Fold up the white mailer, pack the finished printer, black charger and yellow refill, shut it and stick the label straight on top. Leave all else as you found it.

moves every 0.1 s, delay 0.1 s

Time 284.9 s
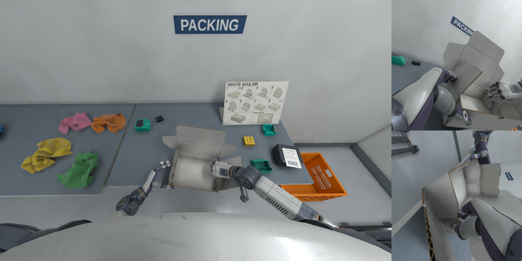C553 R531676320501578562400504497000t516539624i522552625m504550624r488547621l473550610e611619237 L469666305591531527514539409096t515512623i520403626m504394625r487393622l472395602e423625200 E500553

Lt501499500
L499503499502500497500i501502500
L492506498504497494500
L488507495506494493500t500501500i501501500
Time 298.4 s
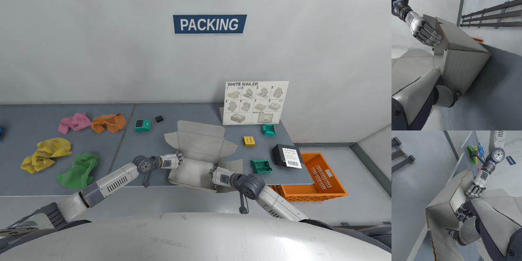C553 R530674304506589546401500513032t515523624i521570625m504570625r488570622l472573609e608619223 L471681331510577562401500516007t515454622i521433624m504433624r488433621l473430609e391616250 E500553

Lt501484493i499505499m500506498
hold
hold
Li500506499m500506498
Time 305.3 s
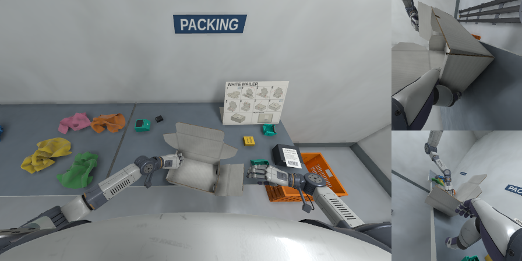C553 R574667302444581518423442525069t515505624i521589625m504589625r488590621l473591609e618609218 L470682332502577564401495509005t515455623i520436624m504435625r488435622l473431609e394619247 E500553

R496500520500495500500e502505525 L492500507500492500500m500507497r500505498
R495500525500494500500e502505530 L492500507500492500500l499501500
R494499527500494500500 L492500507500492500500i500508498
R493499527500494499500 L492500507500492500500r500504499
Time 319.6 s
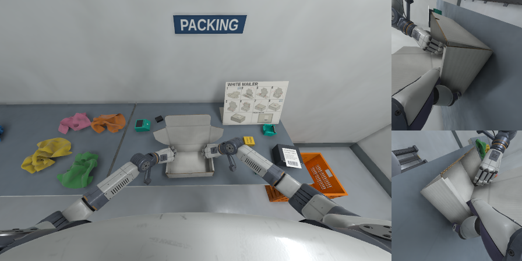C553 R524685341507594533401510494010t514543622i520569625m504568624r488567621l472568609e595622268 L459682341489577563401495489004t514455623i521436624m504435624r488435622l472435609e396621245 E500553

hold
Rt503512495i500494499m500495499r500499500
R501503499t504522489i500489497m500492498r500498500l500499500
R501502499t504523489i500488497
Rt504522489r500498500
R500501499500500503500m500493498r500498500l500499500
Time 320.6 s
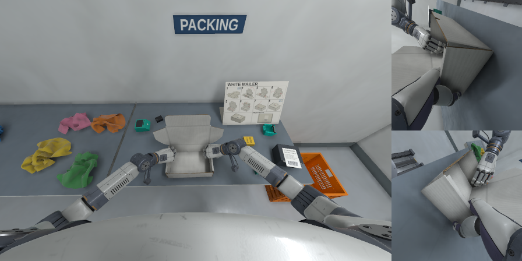C553 R524685340498595532400500493004t515547621i520566625m504566624r487566621l472566609e597621267 L459682340489577563401495489004t514455623i521436624m504435624r488435622l472435609e396620245 E500553

R501499501500500508500t504520489l500499500
Rt504521489
hold
hold
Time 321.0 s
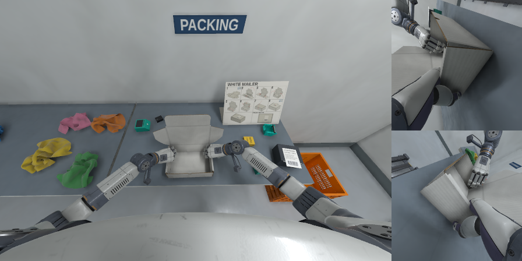C553 R524685340492595531400494493004t515547621i520565625m504566624r487566621l472567609e598621266 L459682341490577563401495489004t514455623i521436624m504435624r488435622l472435609e396620245 E500553

Lt502481491i500508497r500502500
hold
R499500501
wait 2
R499502500508501501500
R499505499515501500500
R499508498514501499500
R500512497510501499500 L500503500
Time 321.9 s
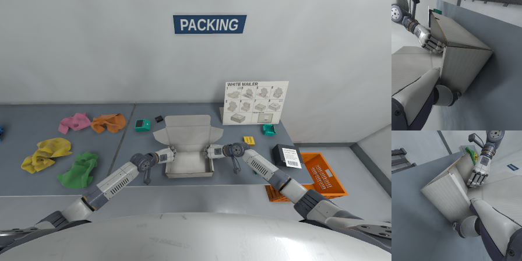C553 R524684342492590543400494494004t518546622i520565624m504566624r487566621l473567609e598622262 L459683341489577563401495489004t514455623i521436624m504436624r488435622l472435609e396620245 E500553

R500517497508500498500i500489496m500493498 Lr500503499
R500520497
R500521497
hold
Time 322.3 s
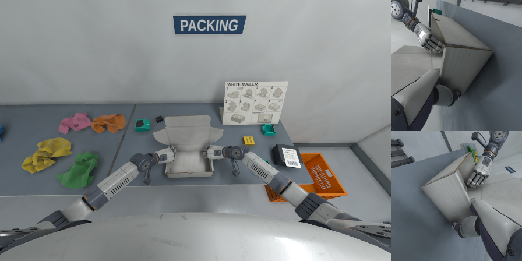C553 R524685342492589545400494494004t518546622i520564624m504565625r487566621l473567609e598623262 L459683341489577563401495489004t514455623i521436624m504436624r488435622l473435609e396621246 E500553

hold
hold
hold
R502520498 L500502503500500500500
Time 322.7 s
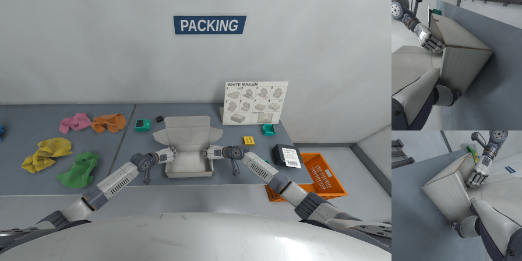C553 R524685342492589545400494494004t518546622i520565624m504565625r487566621l473567609e599623263 L459683341489577563401495489004t514455623i521436624m504436624r488435622l473436609e396620246 E500553

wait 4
Ll498500500
hold
hold
R502519498t501520490i500490497 Lt502482492i500507498m500506498
R501515497506500498500t500510496i500495499m500497499r500499500l500499500 Lt501491497i500503499m500503499r500501500l499500500
R500509496506501498500t500499500i500501500m500501500r500501500l500501500 L500502503500500500500t500501500i500499500m500499500r500499500l500499500
R498504495t500498500i500502500m500502500r500502500l500503500 Lt500502500i500498500m500498500r500497500l500497500
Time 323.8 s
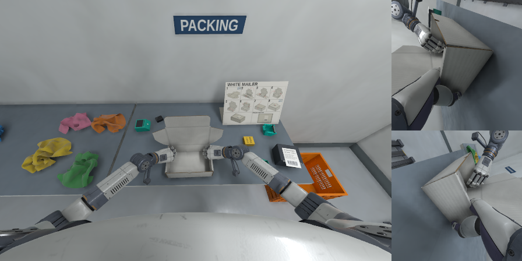C553 R524684341493589546400495494006t518545622i520565624m504566625r487567621l473567609e599623261 L459682341489577563401495489006t514456624i521436624m503435624r488435622l474436609e396620246 E500553

R497500494505501498500t500496500i500504500m500504500r500504500l500504500 Lt500504500i500496500m500496500r500495500l500496500
R498500495t499481501i500512500m500511500r500511500l500511500 Lt500519500i500487501m500488500r500490500l499490501
R499498497t498464501i500524501m500522500r500517501l499521500 L500498500t501532500i500475502m500477501r500479500l496476501
R499485498t498453500i500533500m500530500r500527501l500525497 L502484498t500541500i500469502m500470501r500476501l497464494
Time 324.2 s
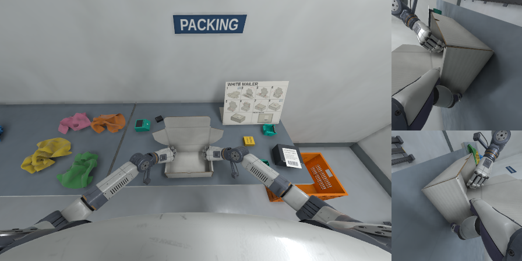C553 R523684340494587548400496495025t518534623i521573625m504573625r487574621l473575609e599623258 L459682341489577562401495489025t514467624i521427624m503427625r488427622l475430609e396620245 E500553

R499469498t498460499i500527499m500525501r501524501l500521494 L503468495501501499500t500539499i500476500m501476501r500475501l494462486
R500456496t499478499m500518500r500518499l500515493 L501456489500501497500m501481500r500479499l501479489
R502449492499500499500t499491499i500506499r500511499l500507496 L494450483499500495500i500493498l501495497
R506448489496500497500m500505499r500507499l499506497 L484450483496498492500l502504503e470474488
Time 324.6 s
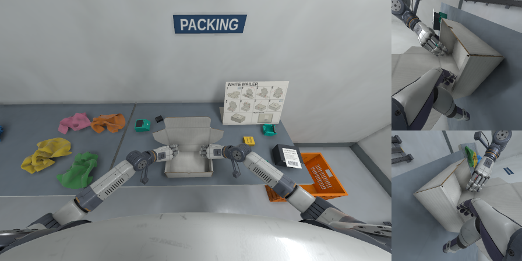C553 R523669338495587549400497495096t515489623i521604624m504603626r488602622l473600605e604620258 L459668337492578563401498490096t514510624i521398625m504397626r488397622l471390599e389615241 E500553

R511450488494500497500l499504498 L473455486493495491500
R518452491491501498500 L463462491490491491500l500503502
R526455494488502500500e519480509 L456470495488489492500
R534459497486504501500 L453475498488487492500
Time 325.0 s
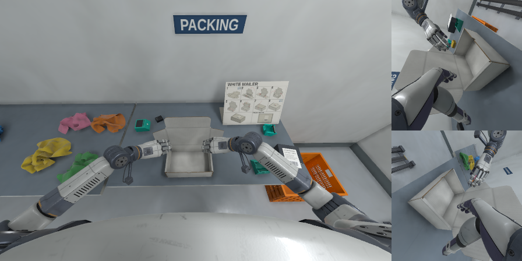C553 R529649333498591541400500496096t515488623i521606624m504607625r488607622l472604602e612613261 L447650331497584553402508480096t515512623i522394624m504393626r488393622l472395602e376600237 E500553

R539464499485504501500 L454479501488487491500
R544470504485504500500 L456484506489486491500e483468496
R546476508486504500500 L457486513490485492500
R545483510488503500500 L459489520491485492500
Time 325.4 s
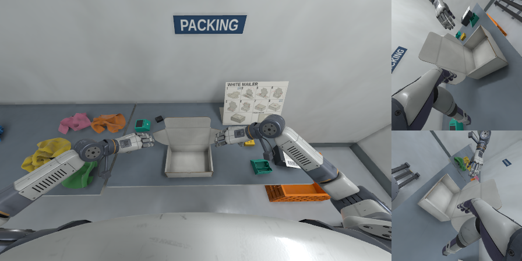C553 R548633334499598519400499503096t515488623i521606624m504607625r488607622l472605602e621603264 L426642332499593537411516457096t515512623i522394624m504393626r488393622l472396602e367585235 E500553

R540489510491503500500 L460491525492485491500
R524495507494502500500 L462493528492485491500
L467495527493486493500
R500500500 L479498517496491496500
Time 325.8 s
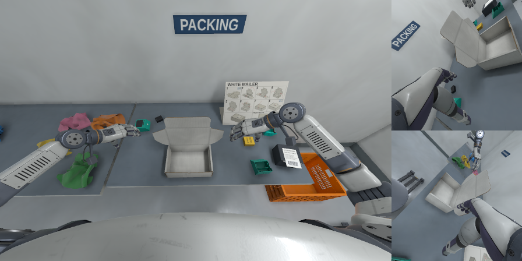C553 R559630336499600510400499505096t515488623i521606624m504607625r488607622l472605602e623598265 L412639341504596527423521439096t515512623i522394624m504393626r488393622l472396602e367586239 E500553

L493500506
hold
hold
hold
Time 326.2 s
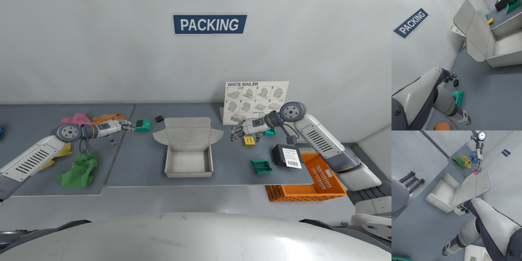C553 R559630336500600510400499505096t515488623i521606624m504607625r488607622l472605602e624598265 L408638344505597526427521435096t515512623i522394624m504393626r488393622l472396602e368586240 E500553

hold
L499501500
R500501500 L499501500
R500502500 L499501500
